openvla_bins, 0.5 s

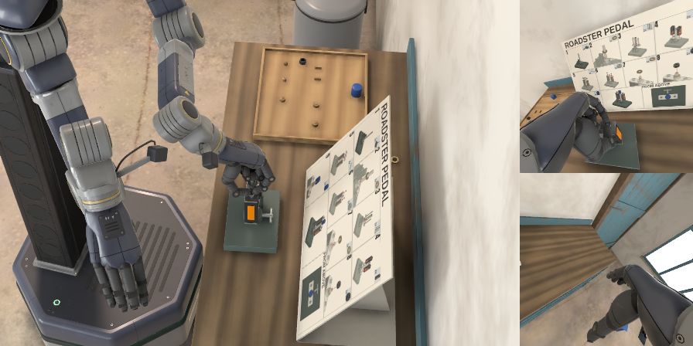R -211 160 1408, -1 61 79, 35 74 -57, 96, tips 15 -12 123, 21 106 124, 4 106 125, -13 107 122, -28 104 102. L -15 42 1716, 12 80 59, -94 29 -20, 0, tips 18 -35 107, 20 -55 109, 6 -45 63, -10 -43 56, -22 -42 51. Base. Camera 1524, 1 -61 -79

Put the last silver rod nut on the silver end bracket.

128 128 128 128 128 128 255 128 128 128 128 128 128 128 128 128 128 128 128 128 128 128 128 129 129 128 128 128 1 129 128 128 128 128 128 128 128 128 128 128 128 128 128 128 128 128 128
